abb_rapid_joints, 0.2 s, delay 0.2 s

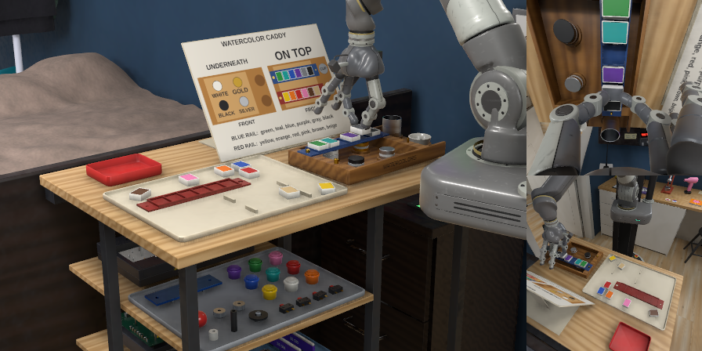R joints 16 33 -23 98 -2 62 -46, 533 -309 91, 0 0 -100, 96 -27 0, 16, tips 0 -21 176, 30 113 166, 0 19 178, -30 113 166. Torso joints 703. Camera -444 1458 639, 55 -77 -33, -82 -58 -1
MoveAbsJ [15.9,32.7,-22.7,97.5,-1.6,62.0,-45.5], vmax, fine, tool0;
g_MoveTo 16.0;
Set_thumb [0.0,-20.8,176.4];
Set_index [30.3,113.1,166.1];
Set_middle [0.0,18.6,178.5];
Set_ring [-30.3,112.8,166.0];
Set_torso [702.9];

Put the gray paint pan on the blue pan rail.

MoveAbsJ [16.0,32.9,-22.5,97.8,-1.3,61.3,-45.8], vmax, fine, tool0;
g_MoveTo 1.3;
Set_thumb [0.0,-17.9,176.0];
Set_index [30.3,113.2,166.0];
Set_middle [0.0,14.3,176.9];
Set_ring [-30.3,112.7,166.1];
